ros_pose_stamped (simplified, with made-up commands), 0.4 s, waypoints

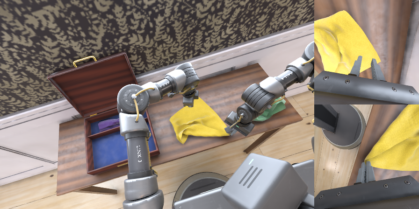R 350 -171 35, -2 14 -99, 85 53 5, 2. L 552 -33 82, 7 -13 -99, 90 -42 12, 28. Base. Camera 128 145 883, 51 -1 -86, -26 -95 -15
right_pose: {position: {x: 0.3499, y: -0.1708, z: 0.0355}, orientation: {x: -0.482, y: -0.873, z: -0.055, w: 0.044}}
right_gripper: {position: 0.0019}
left_pose: {position: {x: 0.5525, y: -0.0334, z: 0.0817}, orientation: {x: 0.842, y: 0.533, z: -0.008, w: 0.075}}
left_gripper: {position: 0.0275}
base: {forward: 0.0000, left: 0.0000, turn_left: 0.000}

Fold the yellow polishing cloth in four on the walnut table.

right_pose: {position: {x: 0.3373, y: -0.1686, z: 0.0351}, orientation: {x: -0.388, y: -0.919, z: -0.032, w: 0.067}}
right_gripper: {position: 0.0000}
left_pose: {position: {x: 0.5661, y: -0.0625, z: 0.0679}, orientation: {x: 0.832, y: 0.552, z: -0.013, w: 0.059}}
